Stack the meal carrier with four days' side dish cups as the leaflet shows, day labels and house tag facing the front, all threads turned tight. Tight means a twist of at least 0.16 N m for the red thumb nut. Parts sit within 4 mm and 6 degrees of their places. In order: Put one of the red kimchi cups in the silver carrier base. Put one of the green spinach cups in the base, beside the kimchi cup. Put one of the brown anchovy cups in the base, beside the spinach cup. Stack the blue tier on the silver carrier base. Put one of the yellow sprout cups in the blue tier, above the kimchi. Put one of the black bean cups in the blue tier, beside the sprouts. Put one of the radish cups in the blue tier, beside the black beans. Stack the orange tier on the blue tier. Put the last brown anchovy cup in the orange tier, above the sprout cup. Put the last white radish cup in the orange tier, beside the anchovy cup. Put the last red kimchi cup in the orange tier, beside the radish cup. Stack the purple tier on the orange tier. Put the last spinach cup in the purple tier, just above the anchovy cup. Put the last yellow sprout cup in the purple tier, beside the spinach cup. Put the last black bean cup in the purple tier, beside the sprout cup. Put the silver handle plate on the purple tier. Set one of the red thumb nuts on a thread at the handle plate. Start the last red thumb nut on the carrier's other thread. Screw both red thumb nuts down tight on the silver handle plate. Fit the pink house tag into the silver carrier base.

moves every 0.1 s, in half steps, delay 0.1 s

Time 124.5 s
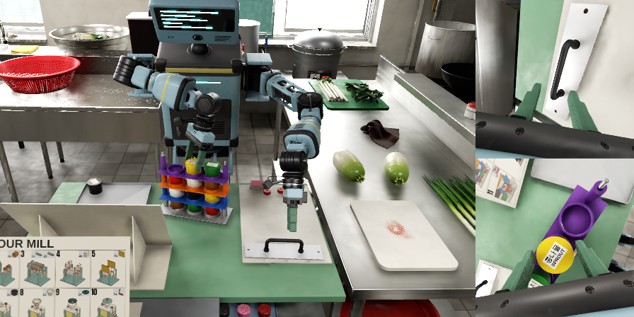C528 R466670554476596486448500586066e411605594 L546700504499585447501553585044e571637605

R466462514500508500500
R442482520500514498500
R418500525502520498500
R404510525502524500503
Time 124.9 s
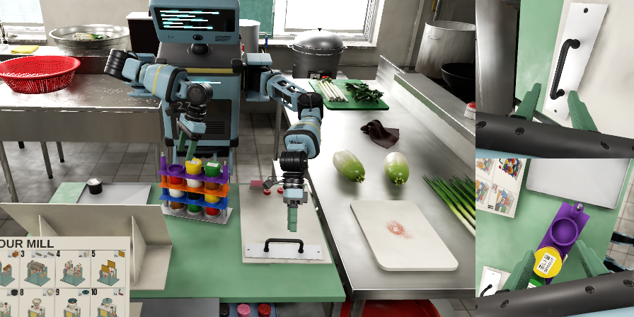C528 R457663557476596487455501589066e403600595 L546700504499585447501553585044e571637605

R400522521502524500500e412494513
R400530515500524500500
R402536515500524500500
R402540519502522500500
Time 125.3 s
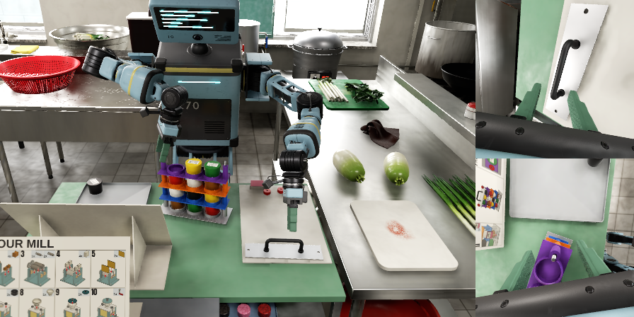C528 R435669561474596492472501596069e384598598 L546700504499585447501553585044e571637605

R406540525502520500500
R408542533500520500500
R410544537500520500500e424514533
R410544537502520500500e430516535
